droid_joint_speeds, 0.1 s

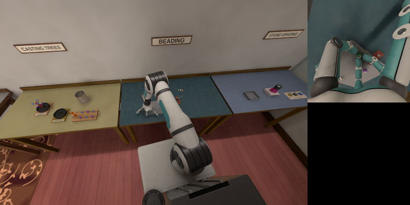R joints -9 72 85 0 23 30, 602 84 797, 0 0 -100, 93 -37 0, 21, tips 0 -18 133, 113 -37 129, 11 15 133, -11 15 133, -112 -36 130. Torso joints 863. Camera 14 170 1799, 56 -14 -81, -24 -97 0

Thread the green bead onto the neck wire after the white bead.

[0.00, 0.00, 0.00, 0.00, 0.00, 0.00, 0.92, 0.000, 0.031, -0.003, 0.000, 0.000, 0.000, -0.016, -0.011, -0.002, 0.009, -0.022, -0.003, 0.000, 0.000, 0.000, 0.000]
